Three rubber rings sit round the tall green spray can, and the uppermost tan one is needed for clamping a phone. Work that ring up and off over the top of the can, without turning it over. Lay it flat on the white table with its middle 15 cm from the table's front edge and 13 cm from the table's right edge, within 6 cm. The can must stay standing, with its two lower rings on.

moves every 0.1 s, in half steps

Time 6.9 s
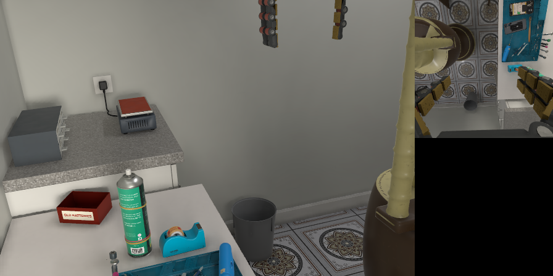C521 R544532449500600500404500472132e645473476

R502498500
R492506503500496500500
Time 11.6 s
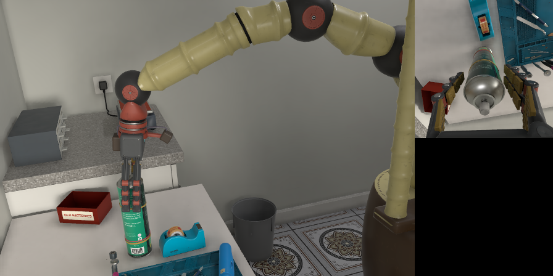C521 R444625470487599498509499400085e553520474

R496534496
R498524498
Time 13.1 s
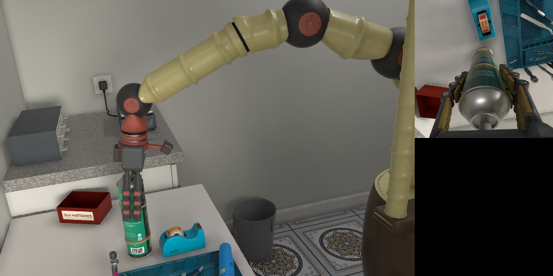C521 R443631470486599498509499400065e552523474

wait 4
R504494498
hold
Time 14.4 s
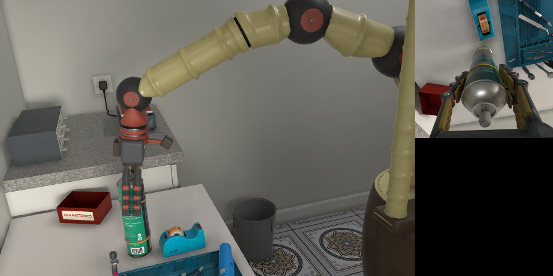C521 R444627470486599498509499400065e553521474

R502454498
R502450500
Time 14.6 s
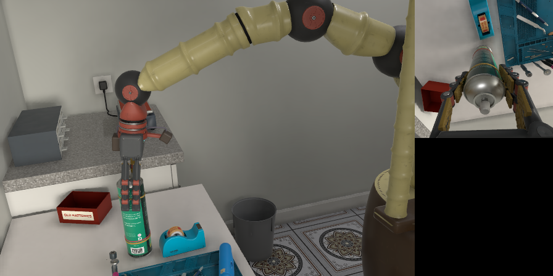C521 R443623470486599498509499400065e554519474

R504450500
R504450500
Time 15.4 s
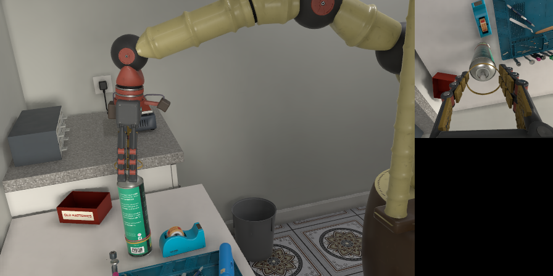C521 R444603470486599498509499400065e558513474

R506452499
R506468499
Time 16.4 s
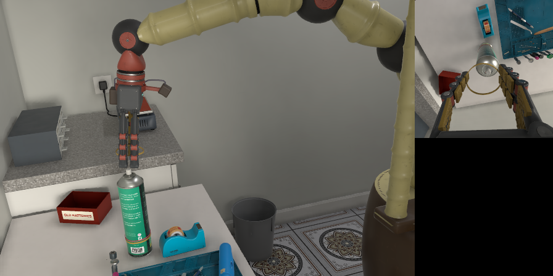C521 R446596474486599498509499400065e560510475

R517496571
R520502582
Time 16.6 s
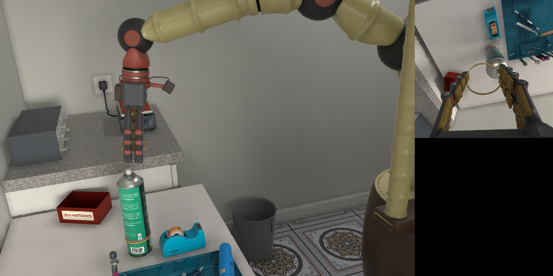C521 R447596483486599498509499400065e561509479

R521510590502500498500
R521532586502500496500
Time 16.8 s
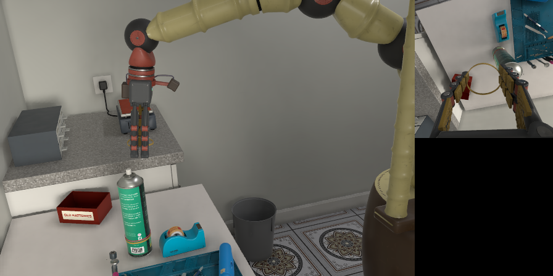C521 R449597490487599498509499400065e562509483

R518554575502500496500
R516574563501502494500
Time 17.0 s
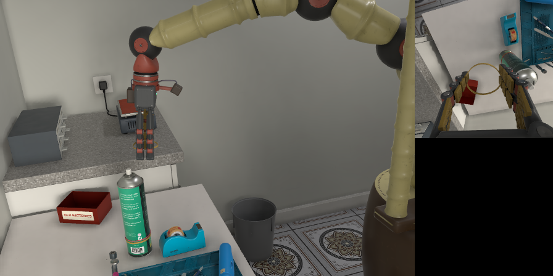C521 R451605500489599498509499400065e561510486

R516580557501502494500
R515582553501500494500
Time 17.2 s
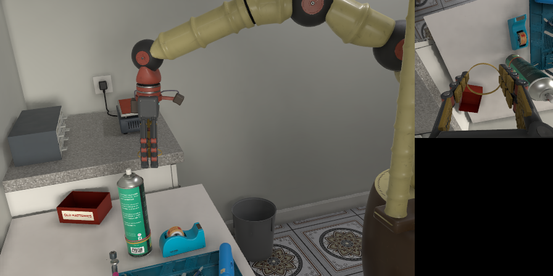C521 R452614506492600498508499400065e559514489

R515582553502500496500
R515586547502500496500
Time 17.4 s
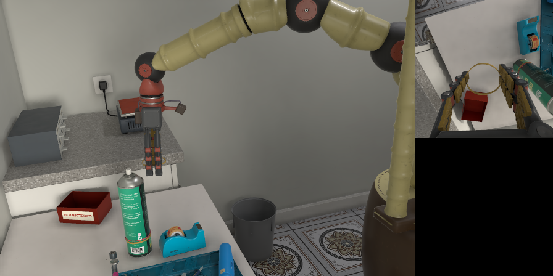C521 R453623511493600499508499400065e557517492

R512588541502500496500
R509594529501500494500
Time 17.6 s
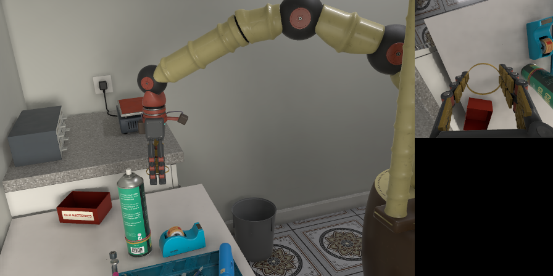C521 R454630514495600499509499400065e554522495

R508594521502500496500
R505592512502500498500
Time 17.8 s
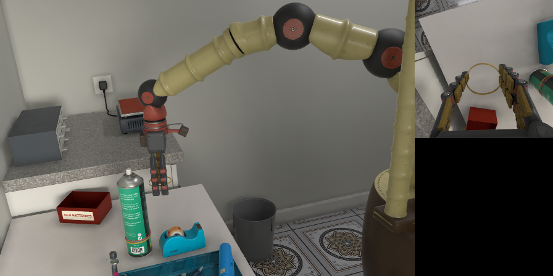C521 R455643517498600499508499400065e551528497

R505584506
R504572500502500500500
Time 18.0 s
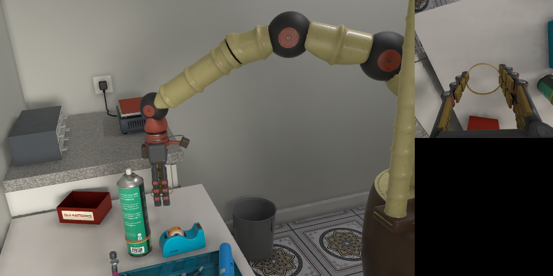C521 R455652518498600499508499400065e549532497

R504556498
R502536498
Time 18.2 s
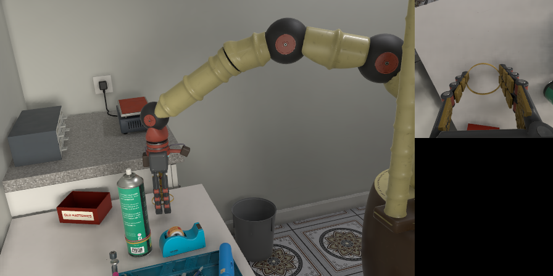C521 R455658517498600500508500400065e547536498

R502522500
R502508500
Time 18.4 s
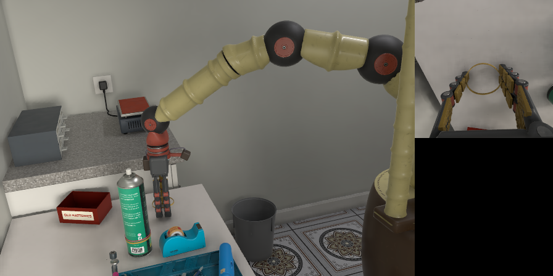C521 R455660518498600500508500400065e546538498

hold
hold
R504496498500500500520
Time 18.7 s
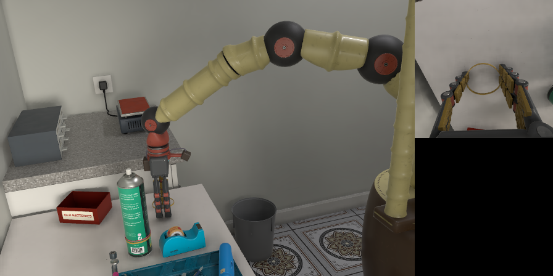C521 R455660518498600500508500400065e546538498

hold
hold
hold
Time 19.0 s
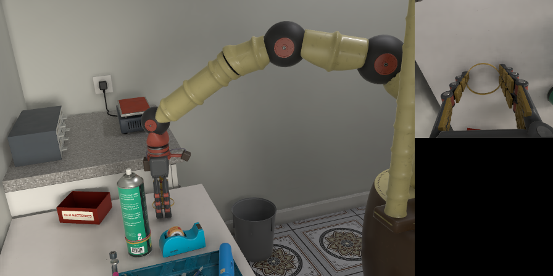C521 R455660517498600500508500400065e546538498

hold
hold
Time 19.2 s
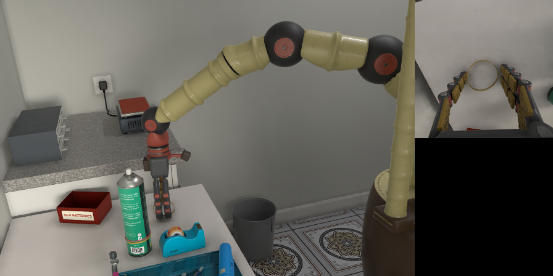C521 R455660517498600500508500400075e546538498

hold
hold
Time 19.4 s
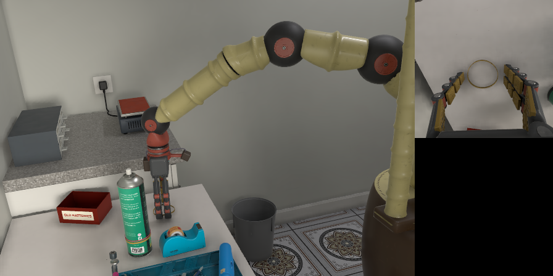C521 R455660517498600500508500400085e546538498

R502492500
R504478500
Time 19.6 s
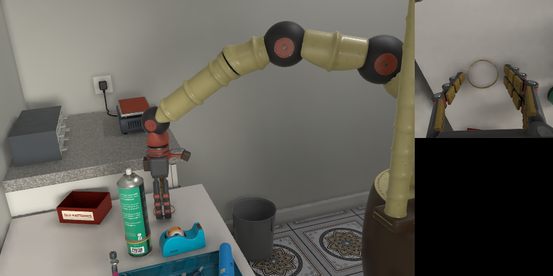C521 R455660517498600500508500400085e546538498

R508458499
R514432499
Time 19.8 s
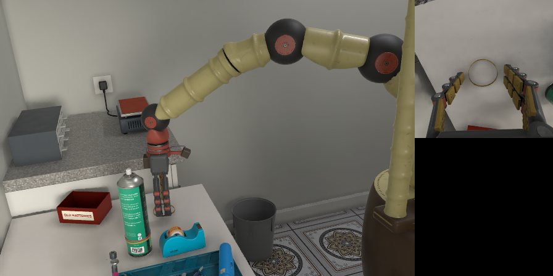C521 R455657518498600500508500400085e548535498

R518414500
R518402502
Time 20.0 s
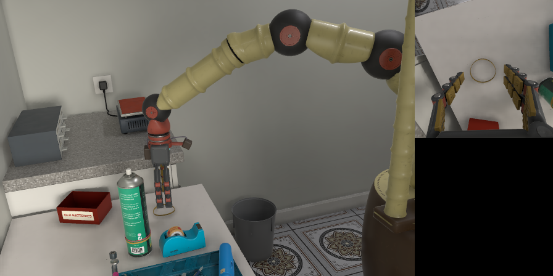C521 R457649518498600500508500400085e551530497

R518402500
R516414500
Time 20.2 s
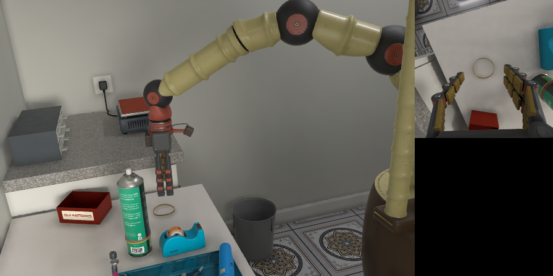C521 R458639518497600500508500400085e554524497

R512434499
R508464499
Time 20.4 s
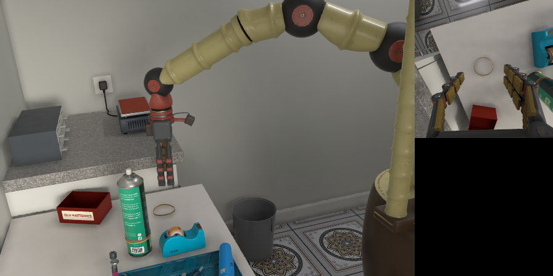C521 R460632518497600500508500400085e556520496

hold
hold
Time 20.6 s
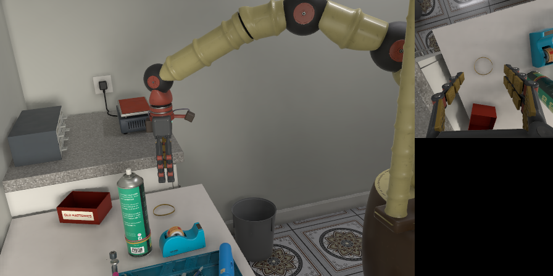C521 R460630518498600500508500400085e557520496

hold
hold
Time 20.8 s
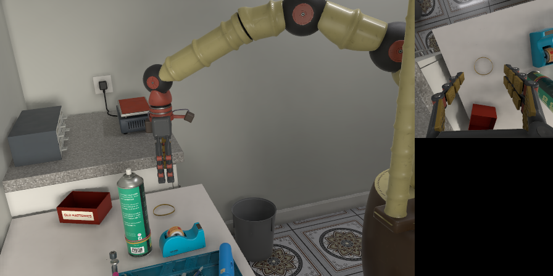C521 R460631518498600500508500400085e557520496

hold
hold
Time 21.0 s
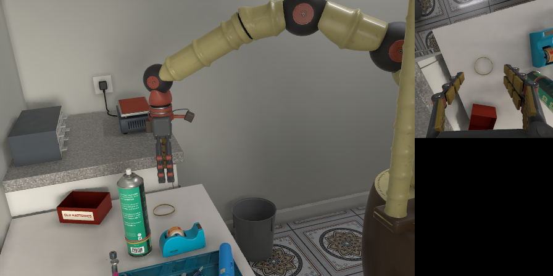C521 R460630518498600500508500400085e557520496

hold
hold
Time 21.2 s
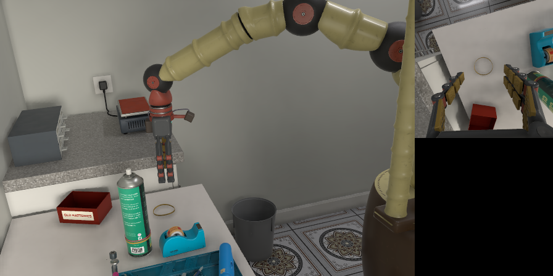C521 R460630518498600500508500400085e557520496

hold
hold
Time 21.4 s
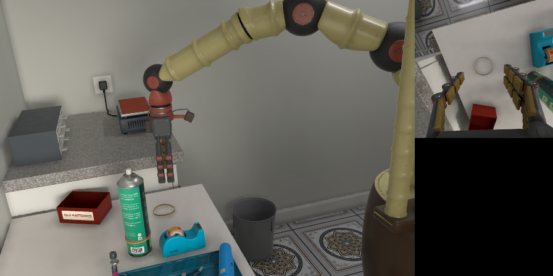C521 R460630518498600500508500400085e557520496

done
